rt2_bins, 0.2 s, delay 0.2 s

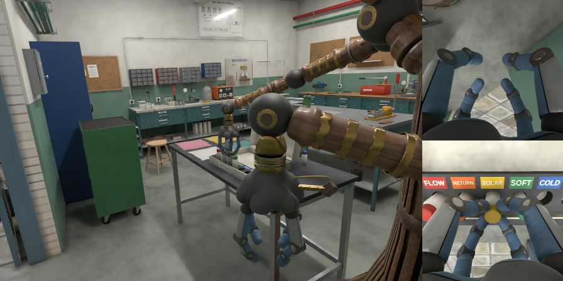R 851 -229 103, 0 0 -100, -33 94 0, 25, tips 0 -21 178, 22 0 178, 0 23 178, -22 0 178. L 231 624 229, 0 0 -100, -90 44 0, 56, tips 0 37 179, 38 0 179, 0 -38 179, -38 0 179. Base. Camera 52 1057 590, 57 -78 -26, -82 -58 -5

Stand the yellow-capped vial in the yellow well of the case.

0 128 128 124 128 128 128 242 128 128 128 128 128 128 128 128 128 128 128 128 128 128 128 128 128 128 182 128 128 128 128 128 128 128 128 128 128 128 128 128 128 128
